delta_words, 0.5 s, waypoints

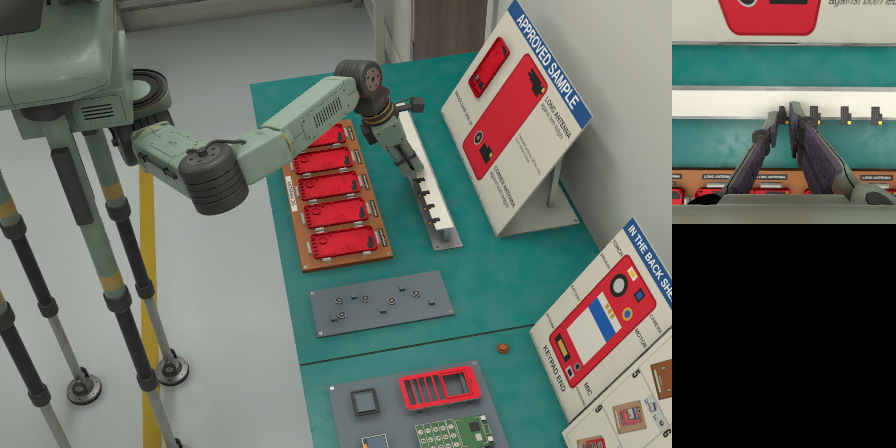R 90 1142 1346, 40 91 7, 18 0 -98, 13. Base. Camera 1203, -4 70 72, 100 5 0

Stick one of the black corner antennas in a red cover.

R left 27 up 17 away 17 tipnear 1 ccw 12 tipleft 3 close 10 B500500500
